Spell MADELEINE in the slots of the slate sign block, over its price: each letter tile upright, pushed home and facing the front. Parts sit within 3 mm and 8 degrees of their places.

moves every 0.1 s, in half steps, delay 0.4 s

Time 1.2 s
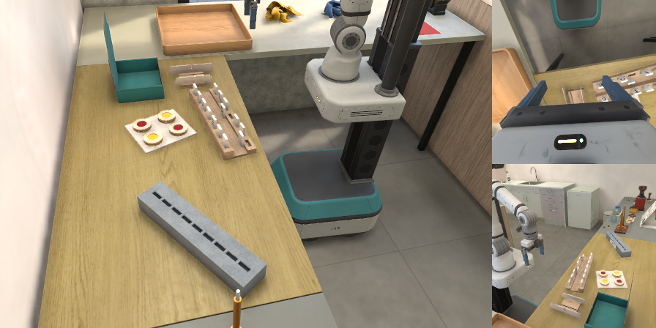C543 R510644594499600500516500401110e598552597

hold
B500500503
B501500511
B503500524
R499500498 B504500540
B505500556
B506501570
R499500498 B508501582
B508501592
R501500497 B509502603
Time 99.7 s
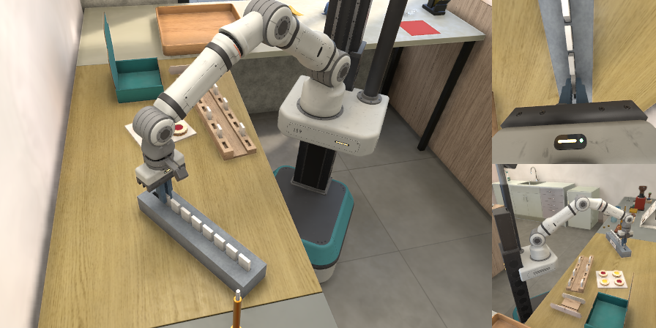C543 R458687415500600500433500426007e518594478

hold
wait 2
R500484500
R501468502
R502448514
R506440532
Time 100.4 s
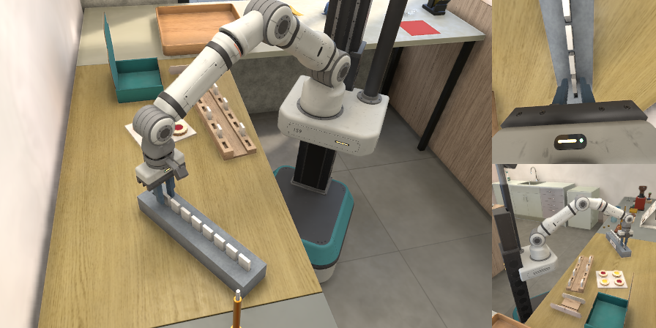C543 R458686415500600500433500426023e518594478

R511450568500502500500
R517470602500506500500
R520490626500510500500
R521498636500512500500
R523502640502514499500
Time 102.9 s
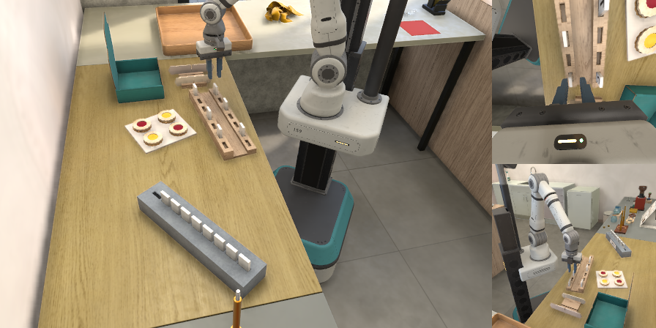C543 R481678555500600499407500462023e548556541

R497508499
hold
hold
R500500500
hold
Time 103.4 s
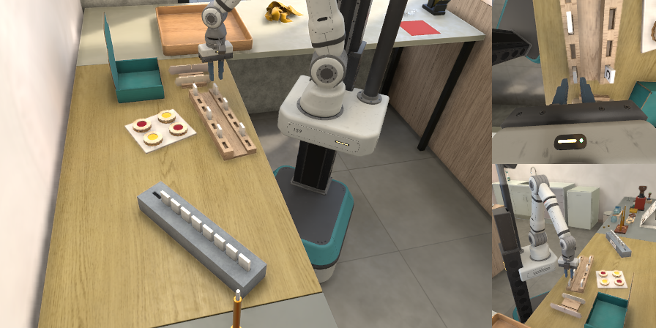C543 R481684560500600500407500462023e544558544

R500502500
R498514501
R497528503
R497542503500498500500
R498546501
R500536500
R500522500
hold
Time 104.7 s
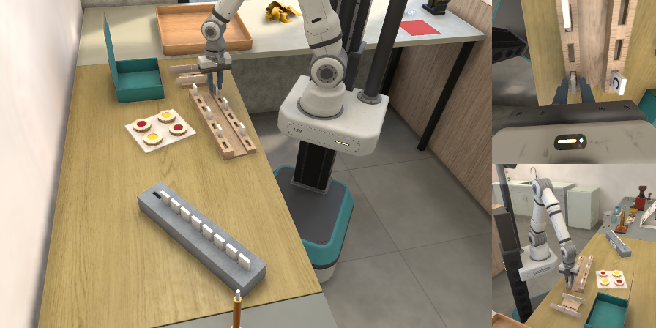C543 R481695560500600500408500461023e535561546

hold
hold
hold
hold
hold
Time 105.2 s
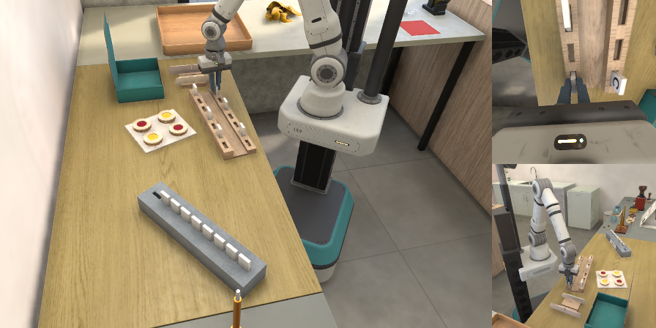C543 R481695560500600500408500461008e535561547

R500486500
R500468500
R502442499
R499422498
R496408487
R492408469500498500500
R486430435500496500500
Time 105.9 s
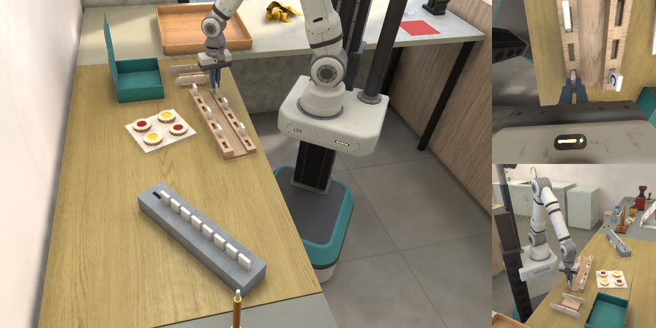C543 R481690560500600500408500461007e537560546

R480458403500492500500
R473482381499490498500
R472496370499488498500
R472502368498486501500
R471504367498486501500
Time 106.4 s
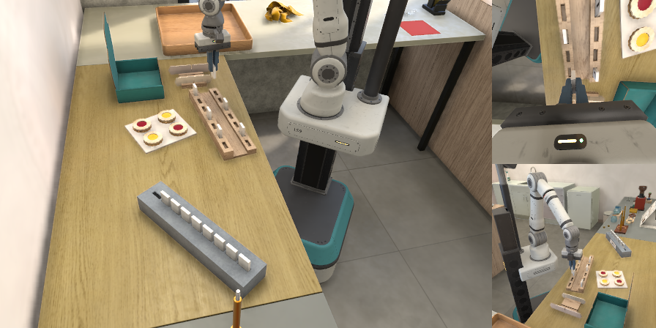C543 R479670551499600500409500460007e552555540

R471504367498486501500
R471504367498486501500
R471504367498486501500
R471502367498486501500
R469504365498486501500
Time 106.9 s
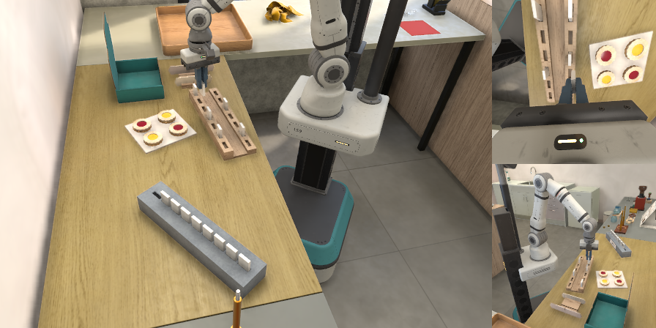C543 R472669518500600500414500449007e548556532

R469504365500486500500
R470504365500486500500
R471504367498486501500
R471504367498486501500
R469504367498488501500
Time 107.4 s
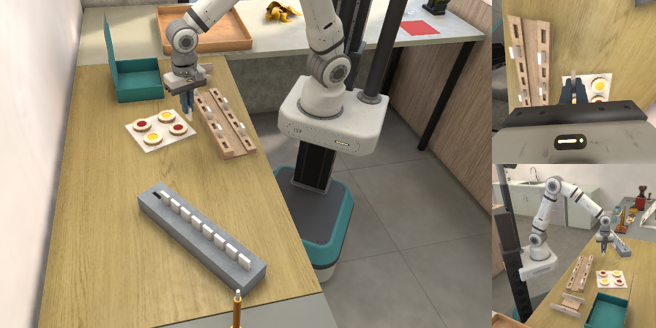C543 R464669484500600500421500439007e537561519

R470504369498488501500
R472502375498488501500
R476504390500492500500
R479506406500494500500
R484510428
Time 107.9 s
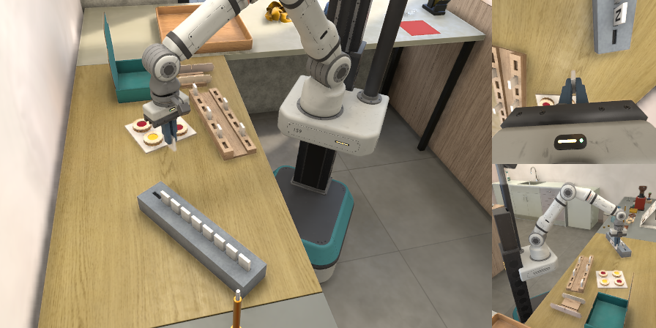C543 R456670449500600500428500430007e526572501

R488512449
R493516471
R496514487
R499510498
R500506500
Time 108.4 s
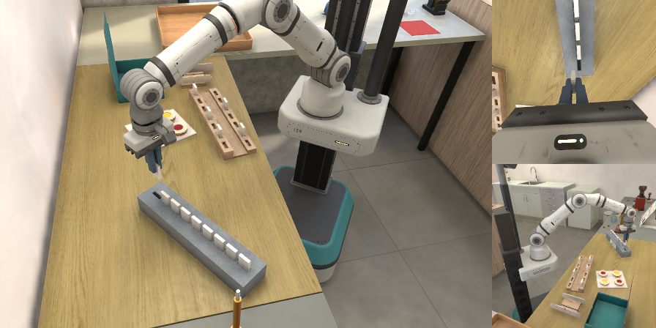C543 R451671425500600501433500426007e518587486

hold
hold
hold
R501508502
R501518502
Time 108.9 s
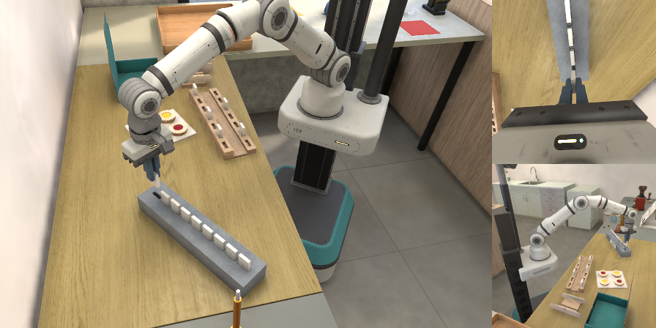C543 R451674422500600500433500426007e517591483

R500528500
R500532500
R500532500
R500528500
R500522500
R500518500
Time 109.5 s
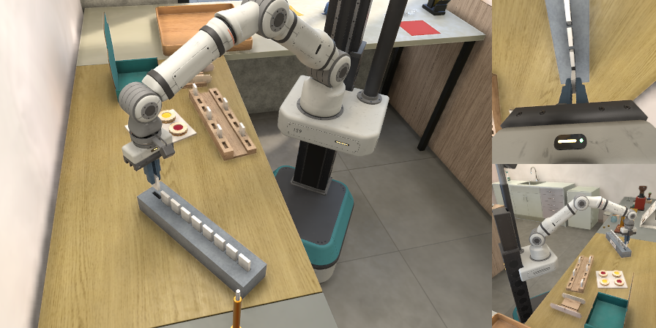C543 R450677422500600500433500426007e516592482

R500516500
R501516502
R500520500
R500524500
R500526500
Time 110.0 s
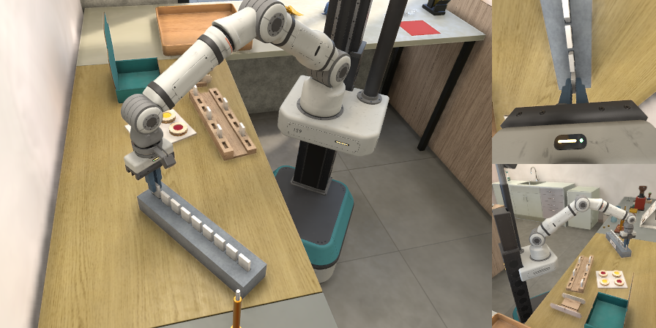C543 R450684422500600500433500426007e515594481

R500528500
R500526500
R500526500
hold
hold
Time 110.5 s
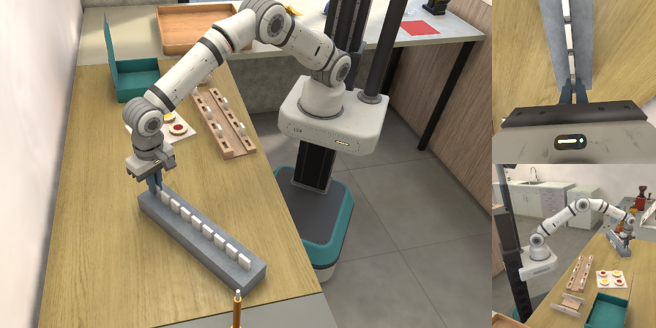C543 R451686422500600500433500426007e515595481

R500516500
R500504500
R500500500
R500496500
hold
hold
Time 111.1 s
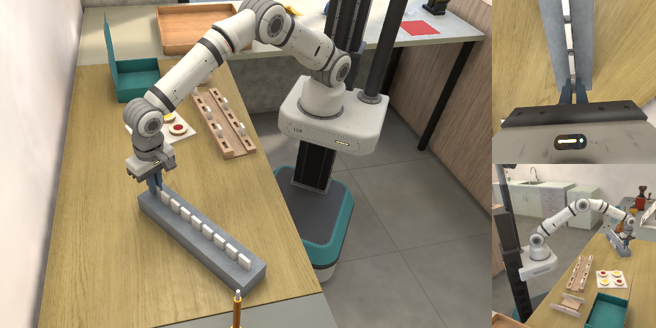C543 R451687422500600499433500426007e514595481

R500496500500500500516
hold
hold
hold
hold
hold
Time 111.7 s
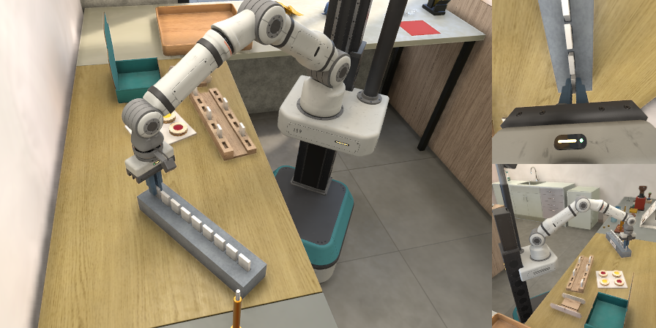C543 R450687422500600500433500426008e515595481

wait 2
R500486500
R500470500
R503446501498496501500
R505430503498486501500
R511424503500462500500
R519430500500438500500
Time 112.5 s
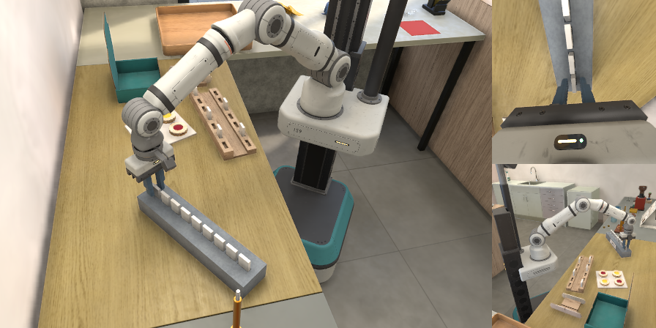C543 R450685422500600500433500426023e515594481

R528436502500424500500
R535438504499420498500
R541442504499420498500
R545448503499424498500
R540456502500440500500
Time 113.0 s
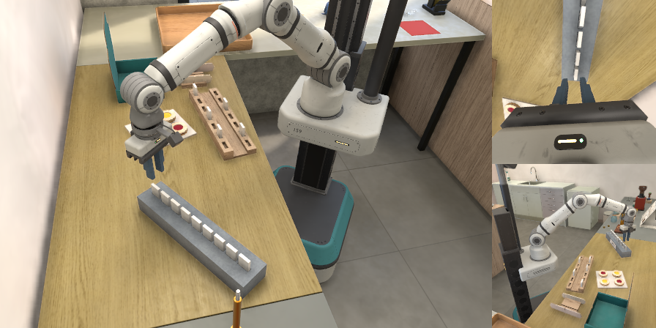C543 R453669422500600500453500412023e519588484

R533466504500460500500
R521478502500480500500
R513486502
R506492500
R504496501502500499500
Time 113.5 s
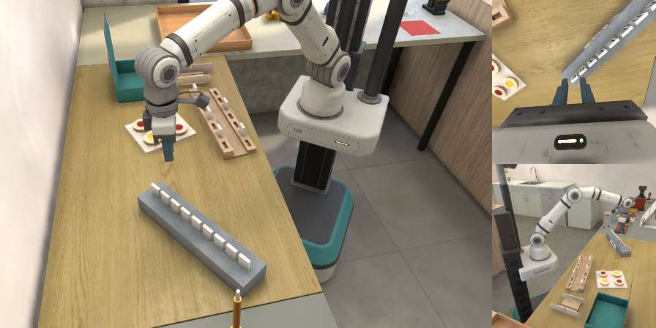C543 R463655423500600499517499401023e527579488

hold
hold
hold
hold
hold
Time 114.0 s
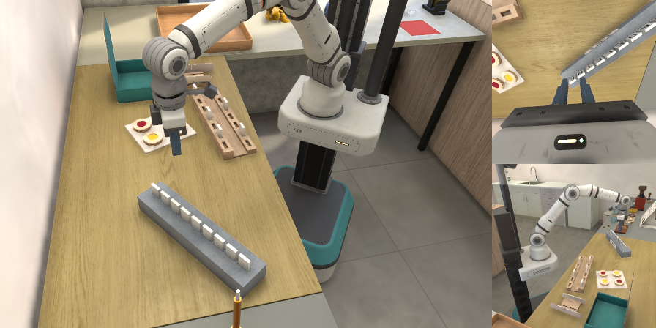C543 R466651423500600500526500403023e530576489

hold
hold
hold
hold
hold
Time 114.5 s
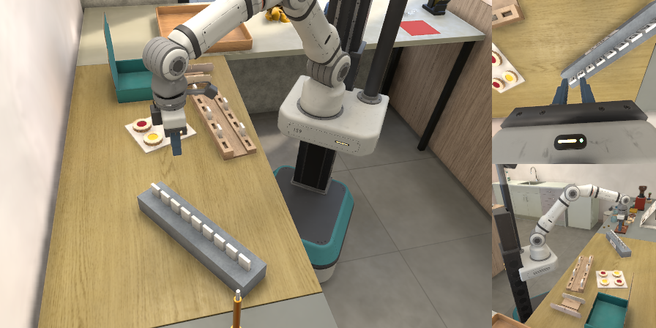C543 R466651423500600500526500403023e530576489

hold
hold
hold
hold
hold
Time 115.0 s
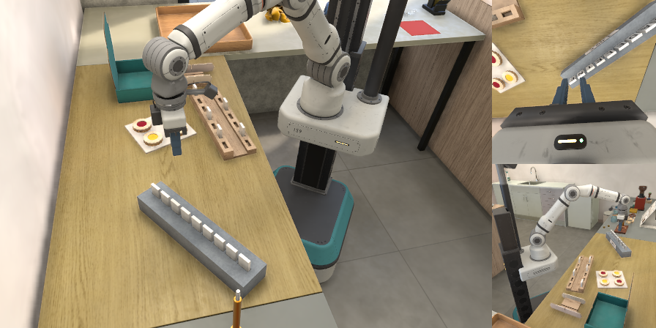C543 R466651423500600500526500403023e530576489

done
